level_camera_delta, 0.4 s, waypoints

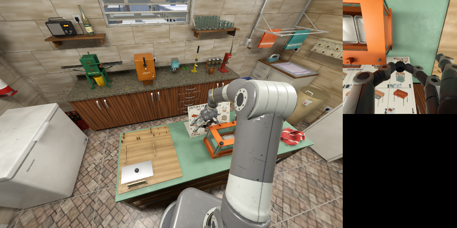R 258 687 549, -2 100 0, -98 -2 -21, 19, tips 0 -21 175, 30 94 177, 0 21 178, -30 95 176. Base. Camera 936, 0 72 70, 100 0 0

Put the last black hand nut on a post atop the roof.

R554474504500445500485t500510496i500500500m500483494r500501500 B500500500
